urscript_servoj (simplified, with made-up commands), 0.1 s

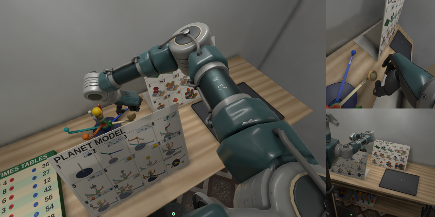R joints 89 17 -115 83 78 -94 152, 546 -77 135, -5 8 -100, 11 -99 -9, 29, tips 16 16 107, 16 77 108, 6 43 74, -10 40 66, -22 41 58. Torso joints 753. Base. Head -26 54. Camera 121 -34 705, 53 -26 -81, -44 -90 0
servoj([1.5465, 0.2965, -2.0074, 1.4554, 1.3527, -1.6362, 2.6516])
rq_move(178)
set_thumb([0.016, 0.016, 0.107])
set_index([0.016, 0.077, 0.108])
set_middle([0.006, 0.043, 0.074])
set_ring([-0.010, 0.040, 0.066])
set_little([-0.022, 0.041, 0.058])
set_torso([0.753])
set_base([0.000, 0.000, 0.0000])
set_head([-0.4517, 0.9428])

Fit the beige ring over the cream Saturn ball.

servoj([1.6181, 0.4081, -1.9684, 1.5637, 1.3848, -1.5605, 2.5526])
set_little([-0.022, 0.040, 0.059])
set_base([0.000, 0.000, 0.0003])
